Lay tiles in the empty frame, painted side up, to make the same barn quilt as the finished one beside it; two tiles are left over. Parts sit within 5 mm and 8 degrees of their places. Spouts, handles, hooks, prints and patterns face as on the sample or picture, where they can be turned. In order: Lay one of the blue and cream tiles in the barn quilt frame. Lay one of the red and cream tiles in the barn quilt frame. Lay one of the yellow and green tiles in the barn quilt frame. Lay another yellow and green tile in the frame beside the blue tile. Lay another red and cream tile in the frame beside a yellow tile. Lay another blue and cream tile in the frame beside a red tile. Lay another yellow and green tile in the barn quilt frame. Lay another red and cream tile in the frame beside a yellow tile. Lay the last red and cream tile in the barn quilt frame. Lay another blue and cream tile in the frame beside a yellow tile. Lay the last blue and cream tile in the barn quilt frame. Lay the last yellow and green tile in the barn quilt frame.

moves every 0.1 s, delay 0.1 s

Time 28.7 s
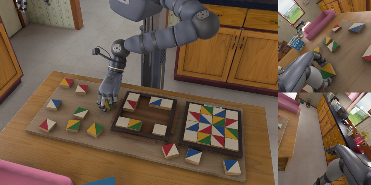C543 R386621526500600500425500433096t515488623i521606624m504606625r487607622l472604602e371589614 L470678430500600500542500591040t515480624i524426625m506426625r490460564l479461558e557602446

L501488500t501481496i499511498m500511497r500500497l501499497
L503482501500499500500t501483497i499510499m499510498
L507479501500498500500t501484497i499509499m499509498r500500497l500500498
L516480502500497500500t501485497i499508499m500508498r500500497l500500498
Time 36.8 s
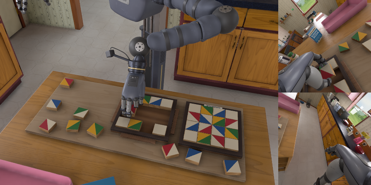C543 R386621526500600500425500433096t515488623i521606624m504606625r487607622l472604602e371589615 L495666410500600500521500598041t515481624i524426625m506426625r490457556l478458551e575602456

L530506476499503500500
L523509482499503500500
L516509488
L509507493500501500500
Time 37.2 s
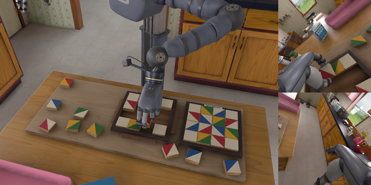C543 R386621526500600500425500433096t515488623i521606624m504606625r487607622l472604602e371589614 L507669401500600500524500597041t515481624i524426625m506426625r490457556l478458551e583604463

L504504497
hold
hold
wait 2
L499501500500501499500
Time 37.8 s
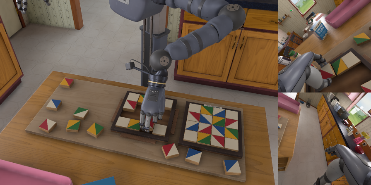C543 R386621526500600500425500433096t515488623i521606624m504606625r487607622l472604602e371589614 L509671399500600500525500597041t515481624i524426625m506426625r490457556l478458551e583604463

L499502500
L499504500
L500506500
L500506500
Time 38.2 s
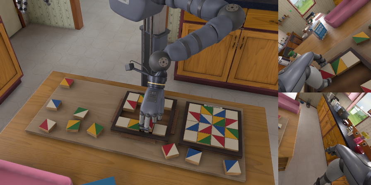C543 R386621526500600500425500433096t515488623i521606624m504606625r487607622l472604602e371589614 L508672399501600500526500597041t515481624i524426625m506426625r490457556l478458551e583604463

L500506500t501491499i499504499m500504499
L500505499t500497500i500501500m500501500
L499503499t500501500i500499500m500499500
L499501499t500502500i500498500m500498500
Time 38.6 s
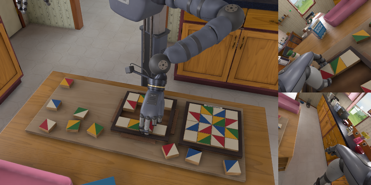C543 R386621526500600500425500433096t515488623i521606624m504606625r487607622l472604602e371589614 L509675399501600500526500597042t515482624i524425625m506425625r490457556l478458551e582604462

Lt500503500i500497500m500497500
Lt500504500i500496500m500496500
Lt500504500i500495500m500495500r500500503l500502504
Lr500501504l500501503
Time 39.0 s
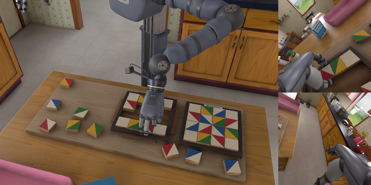C543 R386621526500600500425500433096t515488623i521606624m504606625r487607622l472604602e371589614 L508675399501600500526500597050t515486624i524421625m506421625r490457556l478458551e582604462

L500498500r500502507l501502506
L500492500r500501504l501500503
L498486501r500500503l500500503
L493484503r500500502l500500502
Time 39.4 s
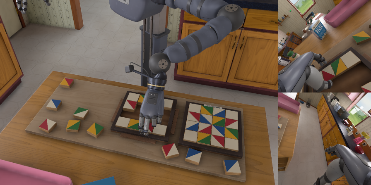C543 R386621526500600500425500433096t515488623i521606624m504606625r487607622l472604602e371589614 L508672399500600500526500597055t515488624i524419625m506419625r490459563l478460557e582604462

L485486506500499500500r500500502
L474491509r500500502
L464496511l501500501
L457499514500499500500r500501501
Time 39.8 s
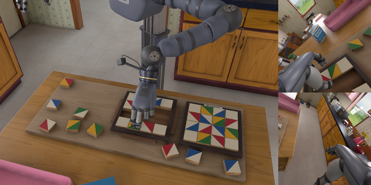C543 R386621526500600500425500433096t515488623i521606624m504606625r487607622l472604602e371589614 L500667402500600500525500597055t515488624i524419625m506419625r490459565l478460558e580603460

L453500516
L452501517
Re500500500 L452500517e459495479
L451499517500499500500l500501501e456495480
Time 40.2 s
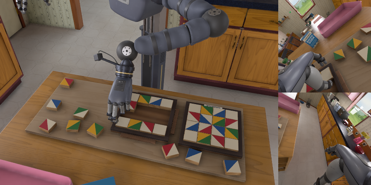C543 R386621526500600500425500433096t515488623i521606624m504606625r487607622l472604602e371589614 L479668409500600500524500597055t515488624i524419625m506419625r490460566l479460559e565602450

L451499516e453497483
L452501516e453498486
L452500516500499500500e453499489
L452500517e452499493
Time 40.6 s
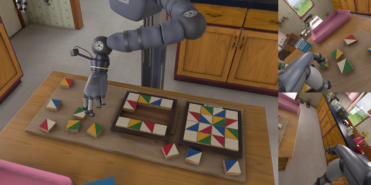C543 R386621526500600500425500433096t515488623i521606624m504606625r487607622l472604602e370589614 L457667416501600500523500597055t515488624i524419625m506419625r490460566l479461560e545600443

Re500504499 L452500517e451499496
L452499516e451500499
L452500516500499501500e452501502
L456503516e454502505
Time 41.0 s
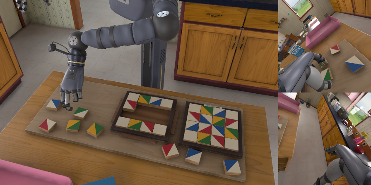C543 R386621526500600500425500433096t515488623i521606624m504606625r487607622l472604602e370590614 L436668424501600500522500597055t515488624i524419625m506419625r490460566l479461560e523600441

L461504514
L468507511
L476509508500499500500
L485509505
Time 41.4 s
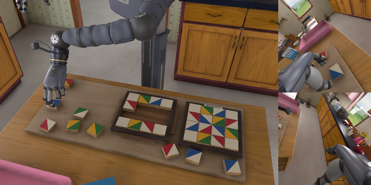C543 R386621526500600500425500433096t515488623i521606624m504606625r487607622l472604602e370590614 L420670430500600500521500598055t515488624i524419625m506419625r490460566l479461560e505602444

L492507503
L497503501
hold
hold
L500507500
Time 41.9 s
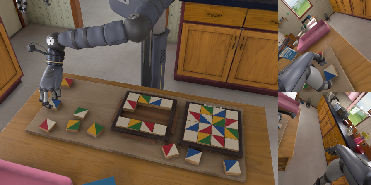C543 R386621526500600500425500433096t515488623i521606624m504606625r487607622l472604602e370590614 L416672431500600500521500598055t515488624i524419625m506419625r490460566l479461560e500604446

L500513500t500496500i500504500m500504500
L501514500t500495500i500505500m500505500
L501510500t500495500i500505500m500505500
L500505500t500496500i500505500m500505500
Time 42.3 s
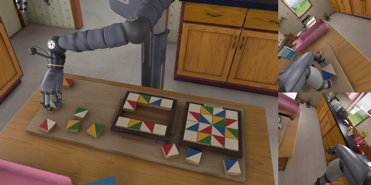C543 R386621526500600500425500433096t515488623i521606624m504606625r487607622l472604602e370590614 L416677431500600500521500598049t515485624i524422625m506422625r490460566l479461560e499606446

Lt500496500i500504500
Lt501495499i500502500m500502499l500500499
Lt502483497i499507499m500507498r500499498l500499498
L501499500t502473493i499512497m500512496r500500497l501500497
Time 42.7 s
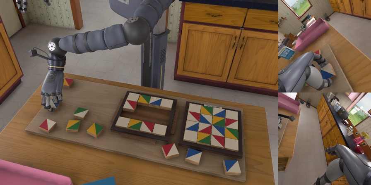C543 R386621526500600500425500433096t515488623i521606624m504606625r487607622l472604602e370590614 L416678431500600500521500598043t515483625i524425625m506425625r490460566l479461560e499607446

L501494500t502476495i499511498m499511497r500500497l501499497
L501488500500501501500t501478495i499512498m499512497r500500497
L502482500500504501500t501480496i499511498m499511497r500500497l501500498
L504479499500509500500t501483497i499509499m500509498r500500497l500500498e513485495
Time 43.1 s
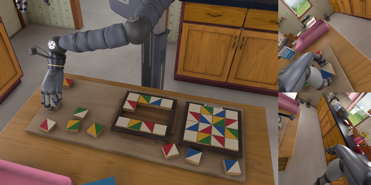C543 R386621526500600500425500433096t515488623i521606624m504606625r487607622l472604602e370590614 L417676431500600500521500598040t515480624i524426625m506426625r490460562l479460556e500606445

L511479498500514500500t501485497i499508499m500508498r500500497l500500498
L518483497500517500500t501487498i499507499m500507499r500499497l500500498
L526490495500519500500t501489498i499506499m500506499l500499498
L532497494500519500500t501490499r500499498l500499498
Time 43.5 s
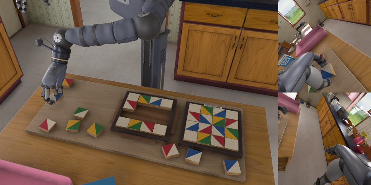C543 R386621526500600500425500433096t515488623i521606624m504606625r487607622l472604602e370590614 L421667430500600500540500592040t515481624i524426626m506426625r490460559l479460554e510601443

L535500493500519500500t501491499i500505499m500505499
L535500493500519500500r499499499l500499499
L536500494501519500500m500504499e548498503
L536500494501519500500t500491499i500504500r500498499e546497507
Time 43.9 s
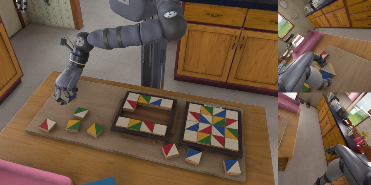C543 R386621526500600500426500433096t515488623i521606624m504606625r487607622l472604602e370590614 L436666427500600500565500576041t515482625i524426625m506426626r490459557l478459552e531600441

L536500493500519500500e544499509
L537500493500519500500r500499500e541502511
L536499493500519500500e539501513
L536500493500519500500t501493499i499503499m500503499
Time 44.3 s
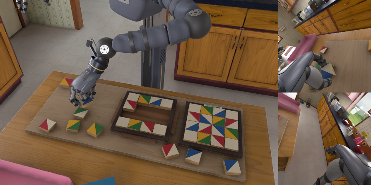C543 R386621526500600500425500433096t515488623i521606624m504606625r487607622l472604602e370590614 L452666424500600500584500554041t515482625i524426626m507426626r490457556l478458551e551600445

L537500493500519500500r500501501l501500501
L537500493500519499500t501494499r500501502
L537501493500519499500t500491498i500504499m500504499
L536501493500520500500t500488498i500505499m500505499r500499500
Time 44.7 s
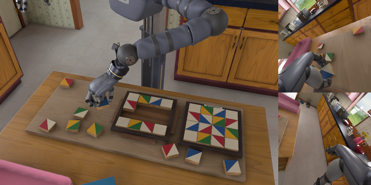C543 R386621526500600500425500433096t515488623i521606624m504606625r487607622l472604602e370590614 L468666421500600500596500529042t515482625i523426625m507426625r490458557l479458552e566601451

L533500493500520500500t501486498i500506499m499506498r500499499l500500499
L530501495500520500500t501485498i499507499m499507498r500499498
L525505496500519500500
L519509496500519500500
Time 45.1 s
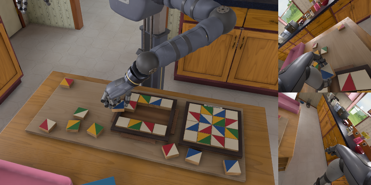C543 R386621526500600500425500433096t515488623i521606624m504606625r487607622l472604602e370590614 L483667418499600500600501499041t515481624i524426625m506426625r490457557l478458552e573602455

L513510497500516499500t501487498
L507507499500512499500t501488498i500506499m500506499
L503504500t501489498
L501501500500502500500m500505499
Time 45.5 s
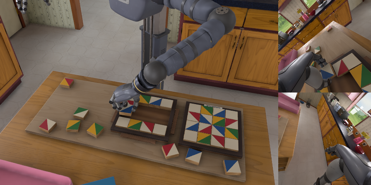C543 R386621526500600500425500433096t515488623i521606624m504606625r487607622l472604602e370590614 L489670416500600500597500476041t515481624i524426625m506426625r490457556l478458551e572603454

Lt501490498i499505499
hold
Lt501489498
L500501499498500501500t501488498i500506499m500506498
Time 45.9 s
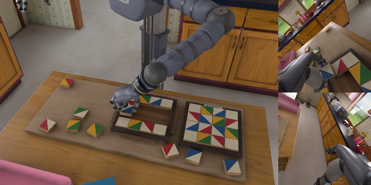C543 R386621526500600500425500433096t515488623i521606624m504606625r487607622l472604602e370590614 L490671416500600500597500474041t515482624i524426625m506426626r490457556l478458551e572603454

L499503499497500501500t501486498i500507499m500507498
L500505500
L500506500499499500500
L500506500i499506499
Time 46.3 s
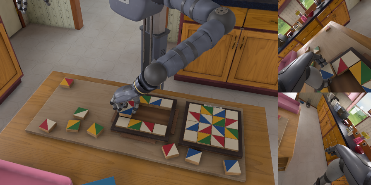C543 R386621526500600500425500433096t515488623i521606624m504606625r487607622l472604602e370590614 L490672416499600498597500474041t515482624i524426625m506426625r490457556l478458551e572603454

L500506500t500490499i499505500m500505499
L499505501t500497500i500502500m500502500
L498503501t500501500i500499500m500499500
Lt500502500i500498500m500498500
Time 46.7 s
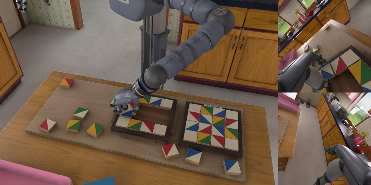C543 R386621526500600500425500433096t515488623i521606624m504606625r487607622l472604602e370590614 L489675416499600497597500475042t515482625i524426626m507426626r490457556l478458551e572603454

Lt500503500i500496500m500497500
L500500500t500504500i500496500m500496500
Li500495500m500495500r500502503l500501501
Lr500501503l500502505
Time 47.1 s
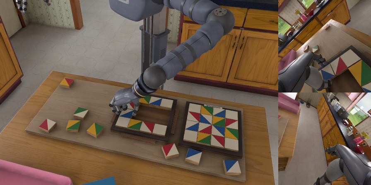C543 R386621526500600500425500433096t515488623i521606624m504606625r487607622l472604602e370590614 L489675416499600497597500475049t515486625i524422626m507422626r490457556l478458551e571603454

L500499500r500502507l500501504
L500494501
L499487500500501500500r500500504l500500502
L495484497500504500500r500500502
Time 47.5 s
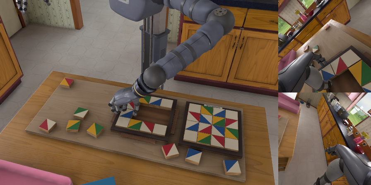C543 R386621526500600500425500433096t515488623i521606624m504606625r487607622l472604602e370590614 L489674416499600497597500475054t515488625i524419626m507419626r490459563l478460555e572603454

L488485492500507500500r500500502l500500502
Re500500501 L477490485501508500500e471496483
L468495479501508499500l501500502
L462499475501508499500l501501502
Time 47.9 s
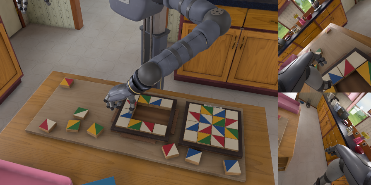C543 R386621526500600500426500433096t515488623i521606624m504606625r487607622l472604602e370590614 L484668413498600498594501466054t515488625i524419626m507419626r490459565l478460558e565602450

L461504475501509499500
L466508478500509500500
L474510483500508500500
L483509488500507499500
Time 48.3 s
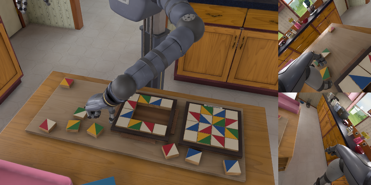C543 R386621526500600500425500433096t515488623i521606624m504606625r487607622l472604602e370589614 L467669402499600500589500454054t515488625i524419626m507419626r490459566l479461560e541604442

L490507493500505500500
L495504497
L499501499
hold
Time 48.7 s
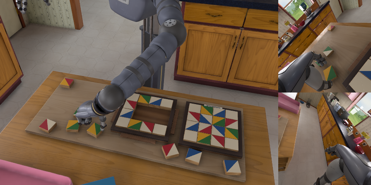C543 R386621526500600500425500433096t515488623i521606624m504606625r487607622l472604602e370590614 L462672399500600501585501447054t515488625i524419626m507419626r490459566l479461560e529607441

hold
L501507500500500499500e497499500
L501514500t500496500i500504500m500505500
L500513500t500495500i500505500
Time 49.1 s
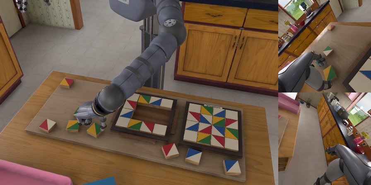C543 R386621526500600500425500433096t515488623i521606624m504606625r487607622l472604602e370590614 L462674399500600500585500447054t515488625i524419626m507419626r490459566l479461560e529607441

L500510500i500505500m500506500
L500505500t500496500i500505500m500504500
Lt500499500i500501500m500501500
Lt501489498i499505499m500505498r500500499l500500499
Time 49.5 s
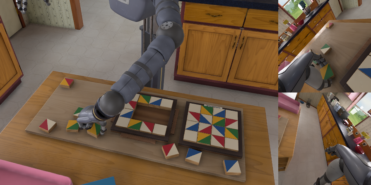C543 R386621526500600500425500433096t515488623i521606624m504606625r487607622l472604602e370590614 L462678399500600500585500447044t515483625i524425626m507425626r490459566l479461560e527609441

Lt502479496i499510498m499510497r500500497l500500497
L500499500t502476494i499511497m499511496l501500497
L500494500t501480495i499510498m500510497r500500497
L500488500t501481496i499511498m500510497r500500497l501499498
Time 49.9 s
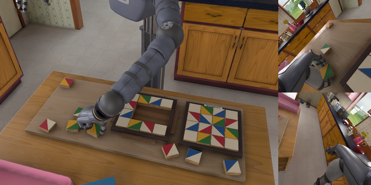C543 R386621526500600500425500433096t515488623i521606624m504606625r487607622l472604602e370590614 L462678399500600500585500447040t515481624i524426625m506426625r490459563l479461557e527609441

L503482501499499500500t501482497i499510499m500510498l500500498
L507479502499498500500t501483497i499509499m499509498r500500497l500500498
L517480503500496500500t501484497i499508499m500508498l500500498
L527483504501495500500t501486498i500507499m500507499r499499497l500499498
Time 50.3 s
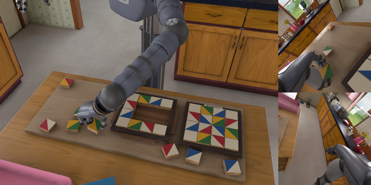C543 R386621526500600500425500433096t515488623i521606624m504606625r487607622l472604602e370590614 L463671399500600499586499449040t515482624i523426625m506427625r491460560l479461555e532606441

L537490506501495500500t500488498i500506499m500506499l500499498e542490507
L545497508500495500500t500490499i500505499m500505499
L550499508500494500500t500491498i499504499r500499498l500499499
L553499509500494500500t501492499m500504499
